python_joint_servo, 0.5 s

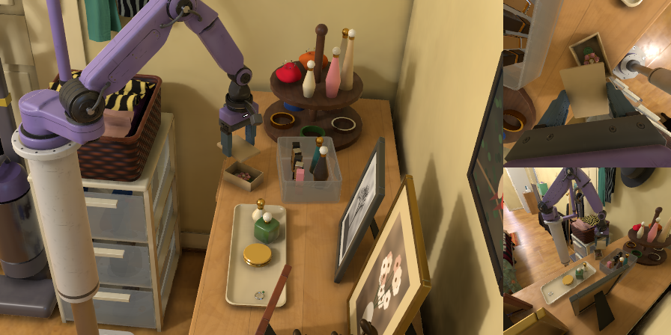R joints 27 -64 48 101 0 31 -98, 433 183 81, 0 0 -100, -69 -72 0, 69. Camera 575 -1202 1062, -6 80 -60, 100 9 2
arm.servo_j([0.464, -1.124, 0.842, 1.759, 0.000, 0.538, -1.716])
arm.gripper.move(0.069)

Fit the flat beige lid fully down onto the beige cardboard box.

arm.servo_j([0.529, -1.136, 0.868, 1.813, 0.001, 0.462, -2.001])
arm.gripper.move(0.064)
